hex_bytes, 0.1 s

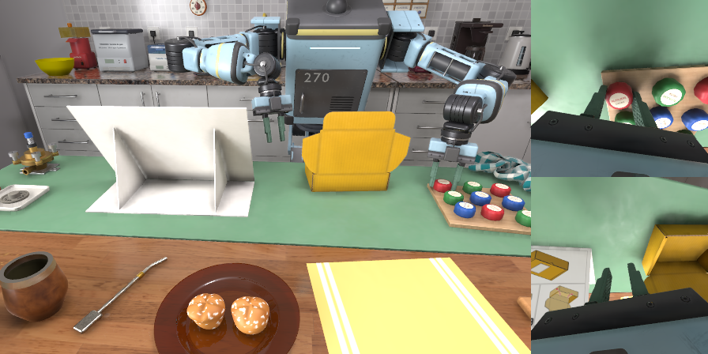R 30 315 901, 12 92 -37, 96 -1 28, 30. L 497 412 788, -5 99 -10, 88 -1 -47, 44. Base. Camera 442, 0 44 90, 100 0 0

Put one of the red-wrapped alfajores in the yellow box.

800800800800800800BB07F97EC75B8008008009F1800800800
